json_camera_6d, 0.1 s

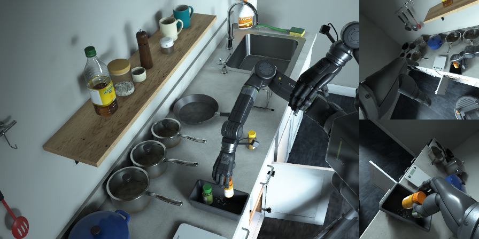R 200 257 1597, 10 75 66, -42 63 -65, 29, tips 15 26 124, 21 69 125, 3 70 126, -12 64 122, -27 65 109. L 391 -63 1164, 10 75 65, 94 -29 19, 96, tips 15 12 123, 21 -106 124, 4 -106 125, -13 -107 122, -28 -104 102. Camera 1439, -10 -75 -65
{"right": {"position": [0.200, 0.257, 1.597], "rotation": [0.901, 0.208, -0.380, -0.420, 0.632, -0.651], "gripper": 0.029, "thumb": [0.015, 0.026, 0.124], "index": [0.021, 0.069, 0.125], "middle": [0.003, 0.070, 0.126], "ring": [-0.012, 0.064, 0.122], "little": [-0.027, 0.065, 0.109]}, "left": {"position": [0.391, -0.063, 1.164], "rotation": [-0.332, -0.594, 0.733, 0.938, -0.290, 0.191], "gripper": 0.096, "thumb": [0.015, 0.012, 0.123], "index": [0.021, -0.106, 0.124], "middle": [0.004, -0.106, 0.125], "ring": [-0.013, -0.107, 0.122], "little": [-0.028, -0.104, 0.102]}}

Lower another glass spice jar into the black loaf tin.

{"right": {"position": [0.198, 0.258, 1.596], "rotation": [0.900, 0.215, -0.379, -0.425, 0.627, -0.653], "gripper": 0.014, "thumb": [0.017, 0.050, 0.116], "index": [0.021, 0.054, 0.121], "middle": [0.004, 0.059, 0.122], "ring": [-0.012, 0.064, 0.122], "little": [-0.027, 0.065, 0.109]}, "left": {"position": [0.391, -0.063, 1.165], "rotation": [-0.332, -0.594, 0.732, 0.938, -0.289, 0.191], "gripper": 0.096, "thumb": [0.015, 0.012, 0.123], "index": [0.021, -0.106, 0.124], "middle": [0.004, -0.106, 0.125], "ring": [-0.013, -0.107, 0.122], "little": [-0.028, -0.104, 0.102]}}
